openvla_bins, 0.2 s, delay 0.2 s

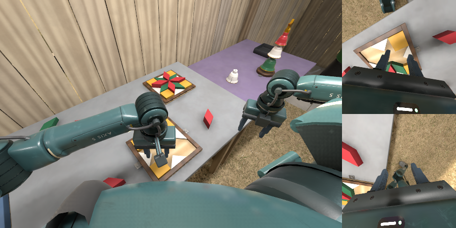R 293 60 548, 0 67 74, 91 30 -27, 63. L -44 128 483, -1 66 75, -100 1 -2, 47. Base. Head -26 48. Camera 542, 0 -67 -74

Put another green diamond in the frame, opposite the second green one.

128 128 128 128 128 128 146 95 127 132 128 98 94 123 128 128 128 128 128
